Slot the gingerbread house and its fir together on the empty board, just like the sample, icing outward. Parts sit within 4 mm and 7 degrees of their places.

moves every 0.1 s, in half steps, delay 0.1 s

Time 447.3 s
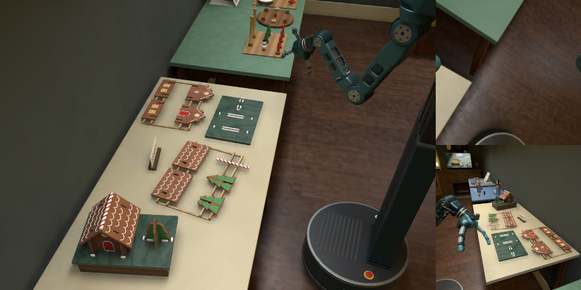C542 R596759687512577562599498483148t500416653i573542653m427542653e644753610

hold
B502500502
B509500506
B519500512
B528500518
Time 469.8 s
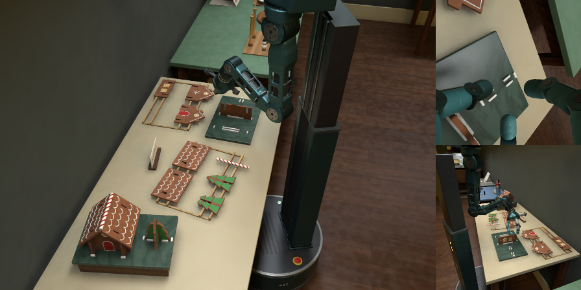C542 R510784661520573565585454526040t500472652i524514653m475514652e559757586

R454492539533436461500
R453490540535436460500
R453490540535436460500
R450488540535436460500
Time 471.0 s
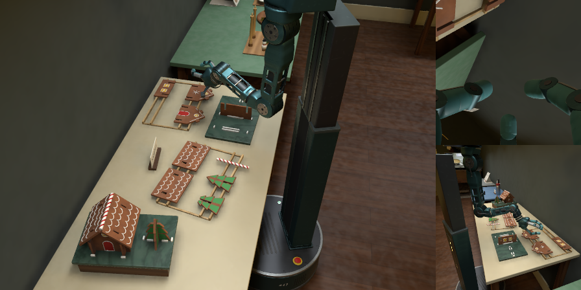C542 R475776685442521579464407499040t500472652i524514653m475514652e551758594

R447492529538442452500
R447492526538444452500
R449492525538444452500
R449492525538444452500
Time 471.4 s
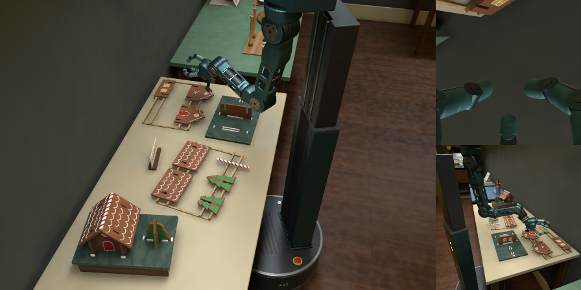C542 R463774691421526555445430455040t500472652i524514653m475514652e544757602

R450492524541446452500
R451492521542446454500
R453494522542446454500
R456494519544448453500
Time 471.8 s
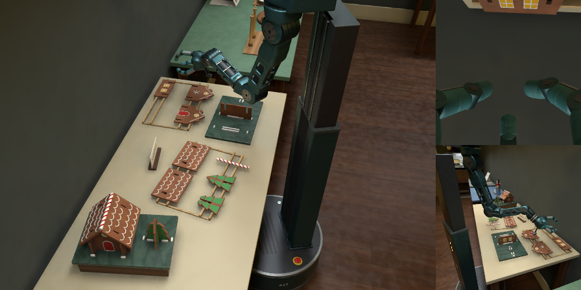C542 R452773695415542532453468417040t500472652i524514653m475514652e536754612

R460494517544448453500
R463496514544448453500
R467498513542450454500
R473502508537456460500
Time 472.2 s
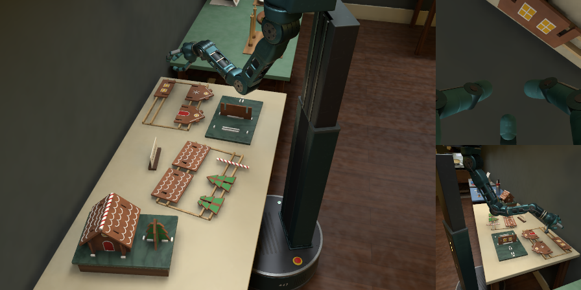C542 R444773699424563517486509401040t500472652i524514653m475514652e528749621

R482504506531462465500
R490506503525472473500
R494504502516482482500
R497502500508492491500
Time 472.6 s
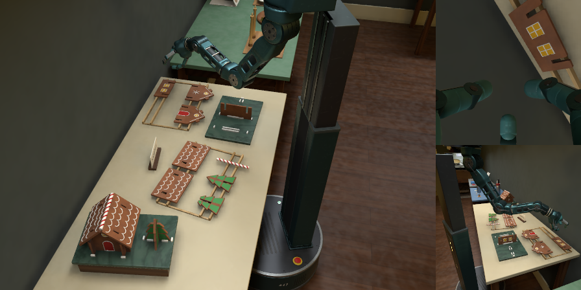C542 R440774700436576514515530406040t500472652i524514653m475514652e523745626

hold
R502500499
hold
hold
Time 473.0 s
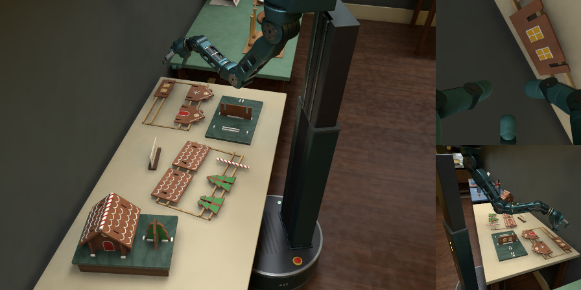C542 R440774700438577515518532407040t500472652i524514653m475514652e522744626

hold
R500504500
R500514500e500514500
R500530500e500532500
R500544500e500544500
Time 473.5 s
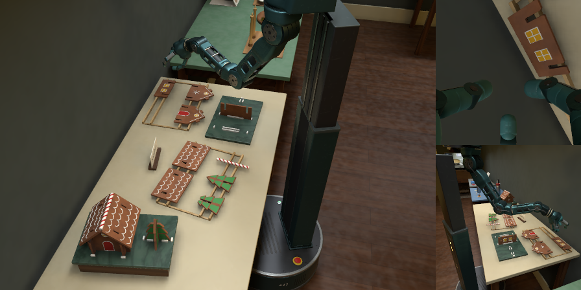C542 R440776700438577515517532407040t500472652i524514653m475514652e523745626

R500552500e500546500
R500554500e502544499
R500546500e500542500
R500540500e500542500
